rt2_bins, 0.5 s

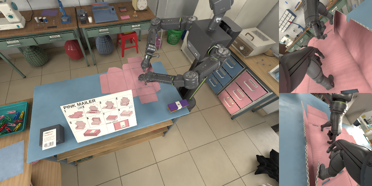R 505 -61 862, -10 -10 -99, 73 67 -14, 25, tips 14 13 90, 13 65 91, 5 36 62, -8 34 56, -18 33 50. L 565 40 826, 0 0 -100, -25 97 0, 38, tips 13 -5 96, 13 -74 96, 6 -37 62, -9 -34 56, -18 -33 50. Base. Camera 870 713 1777, -21 -50 -84, -95 30 6

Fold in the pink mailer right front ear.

0 148 102 137 134 123 176 174 128 128 128 128 128 128 128 128 128 128 128 128 128 128 128 128 128 128 128 128 128 133 128 128 128 128 128 128 128 128 128 128 128 128 128 128 128 128 128 128
